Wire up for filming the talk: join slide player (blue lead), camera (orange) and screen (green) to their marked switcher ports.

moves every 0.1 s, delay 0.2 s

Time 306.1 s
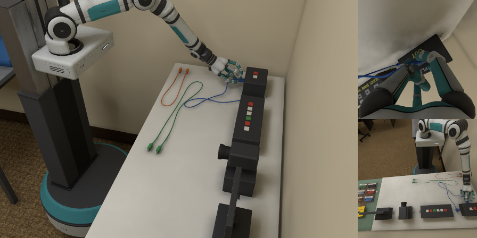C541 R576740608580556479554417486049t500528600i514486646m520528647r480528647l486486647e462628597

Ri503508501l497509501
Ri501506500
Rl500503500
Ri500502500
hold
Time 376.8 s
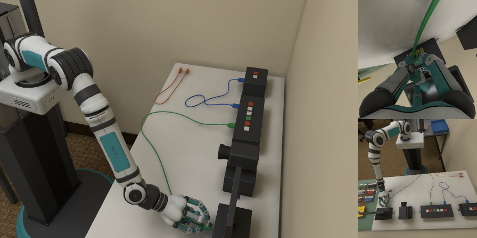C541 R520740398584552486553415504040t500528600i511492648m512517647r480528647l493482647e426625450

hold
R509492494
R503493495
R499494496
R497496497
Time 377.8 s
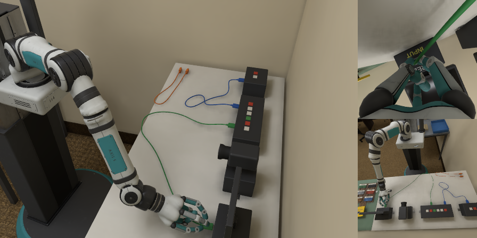C541 R519740398587548486549413506040t500528600i506499645m512517647r480528647l491488648e425626449

Ri494505495l501503499
hold
hold
hold
hold
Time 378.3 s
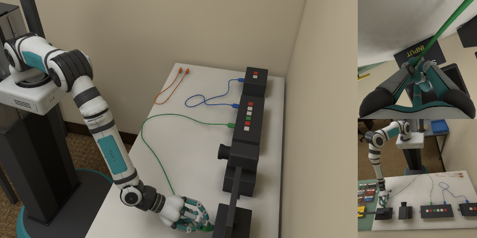C541 R519739397587547485549413506040t500528600i490505634m512517647r480528647l498489644e425626449

R499499501
hold
hold
R493500503
R487501506501499501500
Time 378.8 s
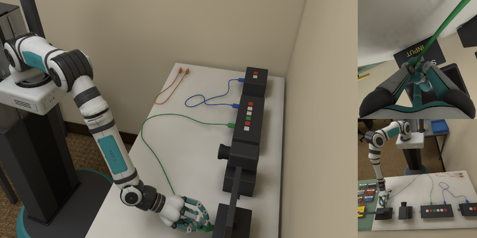C541 R520739397587547485548413506040t500528600i489505634m512517647r480528647l498490644e425626449

R485500506501500503500
R486500505501502504500
R488501504502503506500
R488501504503504507500
R488501504503504508500
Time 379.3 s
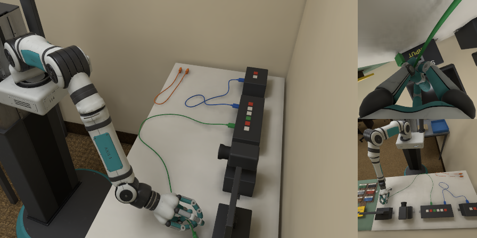C541 R514740399585550485552414505040t500528600i489505634m512517647r480528647l498490644e424622449

R489500504503504508500
R489501504503504507500
R489502504504504507500
R489502503504504507500
R490501502503504506500
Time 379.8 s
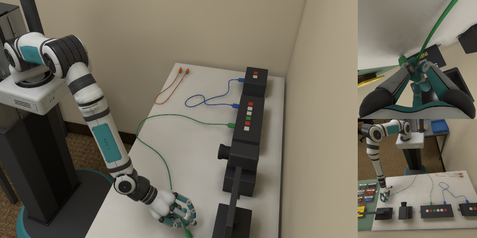C541 R508741401576562482563422496040t500528600i489505634m512517647r480528647l498490644e423615451

R490503503503504506500
R491503503503504506500
R492503503503503505500
R492503503503503505500
R491503503503504506500
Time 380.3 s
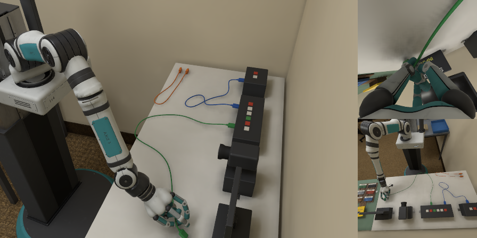C541 R502744402567572481571431486040t500528600i489505634m512517647r480528647l498490644e423612453

R491503503503504505500
R491503503503503505500
R492503502503503504500
R495501501502502503500
hold
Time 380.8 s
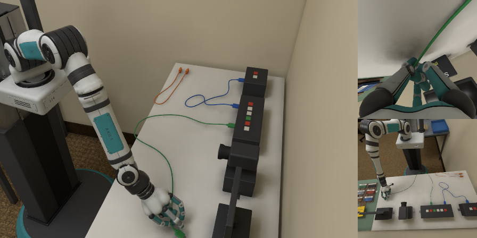C541 R498746404558579481576439477040t500528600i489505634m512517647r480528647l498490644e423610454

R500499501500500500500
R499499501
hold
hold
hold
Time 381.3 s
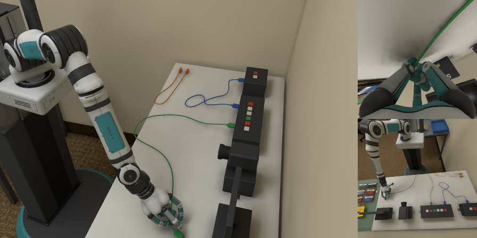C541 R497747404556581482577441475040t500528600i489505634m512517647r480528647l498490644e423610454

Ri516493510m508511500l486505502
Ri511495504
Ri511495503l486503501
Ri512494504l486499501
Ri515494506
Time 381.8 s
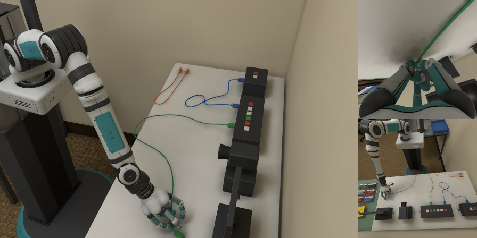C541 R496747404556581482577441475047t500528600i499502638m518525647r480528647l487494646e423610454

Ri517494507
Ri516495505
hold
hold
hold
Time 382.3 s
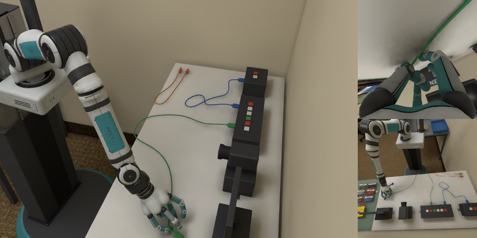C541 R496747404556581482577441475049t500528600i520494646m520528647r480528647l475492647e423610454

hold
hold
R497500496
R494500491
R494500488
R495498487500501500500
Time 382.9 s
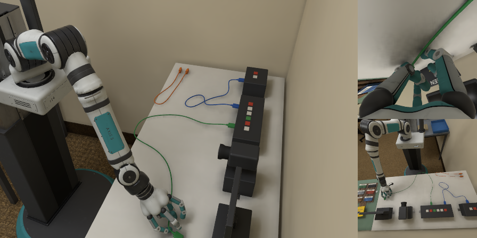C541 R496747403556581482577441475049t500528600i523492647m520528647r480528647l475492647e423610454

R497495487500505500500
R500492489500509500500
R504491492500510500500
R505492494500509500500
R503494496
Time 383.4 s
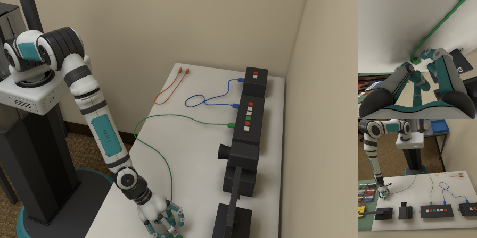C541 R495745396554581477574441468049t500528600i523492647m520528647r480528647l475492647e421610452

R501497499499502500500
hold
hold
R501501498
R503504496
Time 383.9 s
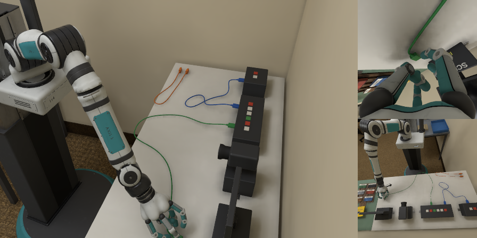C541 R496744394552581473572441463049t500528600i524492647m520528647r480528647l475492647e422610454

R504507495500501500500
R504509495
R502507497
R500504499
hold
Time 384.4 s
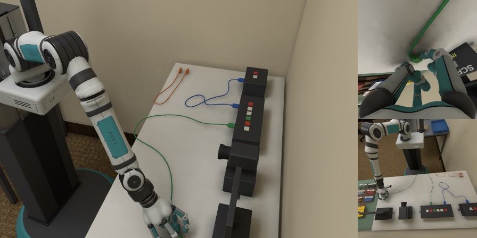C541 R498747392552581473572442463049t500528600i524492647m520528647r480528647l475492647e423613452

R499500501
Rl499499500
hold
Ri489503500l509502500
Ri488503500l512503500
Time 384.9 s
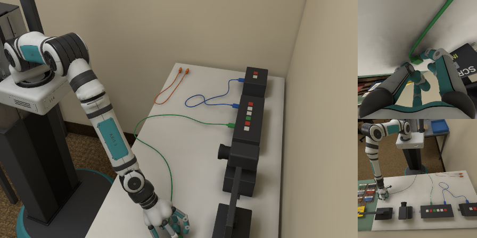C541 R498748392552581473572441463049t500528600i523493647m520528647r480528647l475492646e424615452

Ri491502500l510502500
Ri495501499l507501500
Rl505500499
Ri495500498
hold
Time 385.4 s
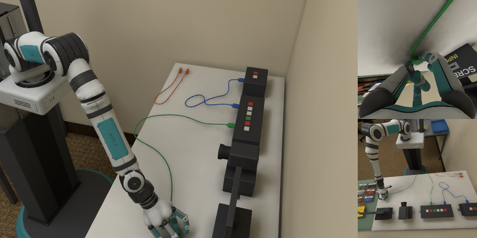C541 R498748392552581473572441463049t500528600i516495648m520528647r480528647l483495648e424615452

Rl504499499
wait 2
R500490502500499500500
R501481505500496500500
R505481513500487500500
R508487522500478500500
R509491527500474500500
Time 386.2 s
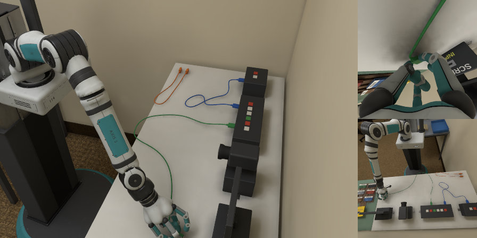C541 R499744393552581474573442464049t500528600i516495648m520528647r480528647l483494649e423612453

R510490528501472499500
R511491532501471499500
R510492537500471500500
R509494546500472500500
R507496552501474500500
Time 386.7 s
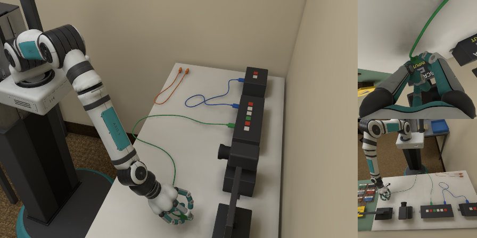C541 R504739408559581501581441502049t500528600i516495648m520528647r480528647l483494649e422609454

R505498556501476500500
R504499557500477500500
R505499557500477499500
R504499557501477500500
R503499556501479500500
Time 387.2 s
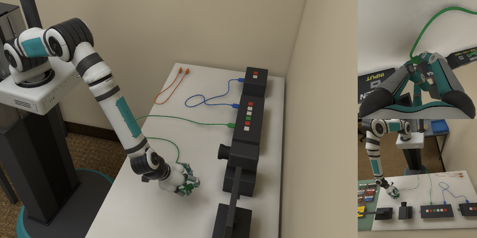C541 R508737437551581528571442540049t500528600i516495648m520528647r480528647l482494649e427607460

R502499555500480500500
R500500555500482500500
R497500554501485500500
R494500552501487500500
R492500550500489500500
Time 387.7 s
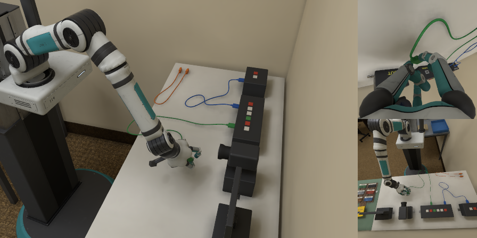C541 R510737468536581546550442564049t500528600i516495648m520528647r480528647l482494649e433606471

R490500549500492500500
R488500548501494500500
R488500547501494499500
R487501547500494500500
R487501547500495500500
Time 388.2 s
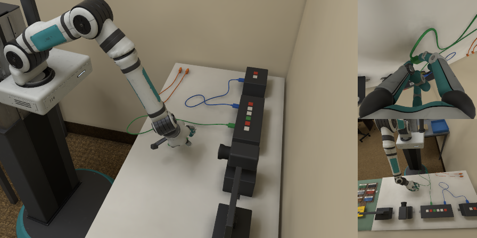C541 R505738496527581552538441572049t500528600i516495648m520528647r480528647l483494649e437601483

R489500546500495500500
R491500543501496500500
R495501539501497500500
R498502534
R501501530
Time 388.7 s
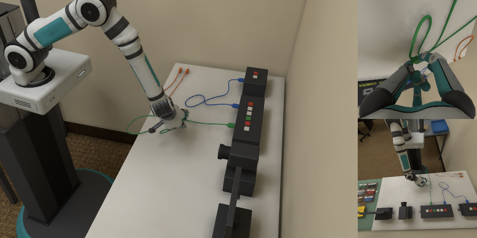C541 R500739522522581554531442575049t500528600i516495648m520528647r480528647l482494649e439598497

R503501526
R504501524
R503502523
R503501523
R503501520500501499500
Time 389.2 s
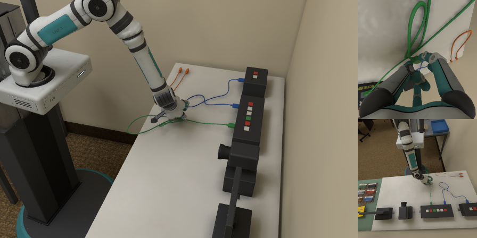C541 R501740538521581555530441575049t500528600i516495648m520528647r480528647l482494649e441599507

R502500515
R500499508
hold
R499499499
hold
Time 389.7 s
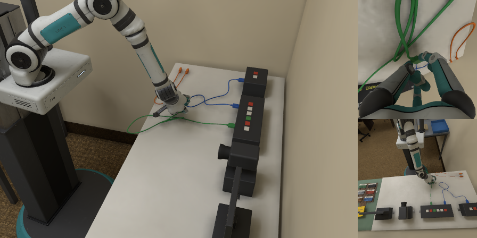C541 R503741548522581554530441575049t500528600i516495648m520528647r480528647l482494649e441600512

hold
hold
hold
R499499499
hold
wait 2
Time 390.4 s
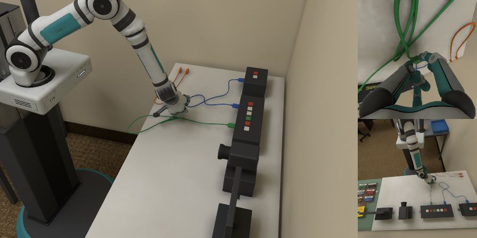C541 R503742547522581554530441575049t500528600i516495648m520528647r480528647l482494649e441600512

R504498508499499500500
R509498516498499499500
R513499522497498498500
R515499524496498498500
R515498525496498498500
R514499524497498498500
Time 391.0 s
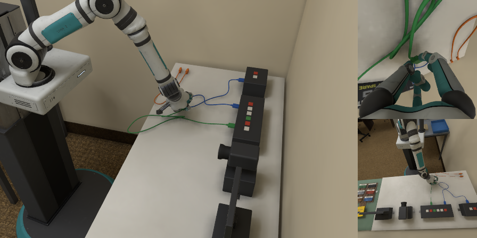C541 R507741553522582553528443577049t500528600i516495648m520528647r480528647l483494649e442601517

R510504517498499498500
R505508509
R501509503
R500508500
R498505499
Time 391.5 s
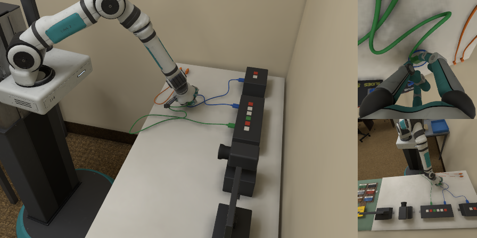C541 R513744564523584549525446581049t500528600i516495648m520528647r480528647l483494649e443606524

hold
hold
hold
Ri505498500l497499500
Ri509497500l495498500
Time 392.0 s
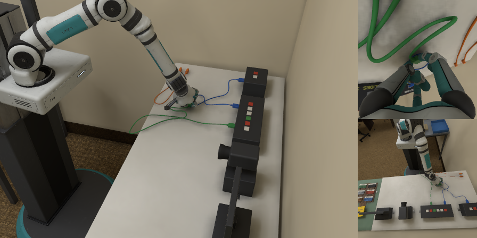C541 R514746564523584549524446581049t500528600i516495648m520528647r480528647l483494649e444607524

Ri511496500l494498500
Ri506498500l497499500
Ri500500499l499500499
Rl500501498
hold
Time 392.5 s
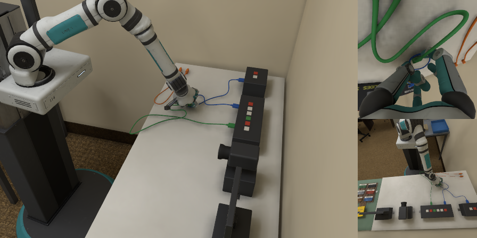C541 R514746564523584549524446581049t500528600i525492648m520528647r480528647l477492649e444607524

Rl499500499
hold
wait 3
R497498498495503504500
R495497497490507507500
R495496497488509508500
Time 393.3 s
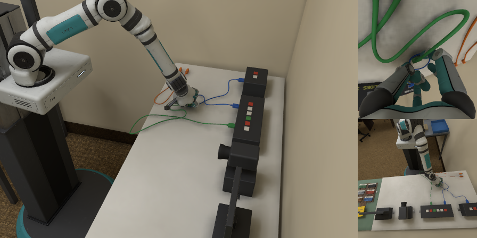C541 R513746564523585548525447581049t500528600i523492647m520528647r480528647l477493647e444607524

R495497497489509508500
R496497496489509508500
R495497496490509508500
R496498497492507506500
hold
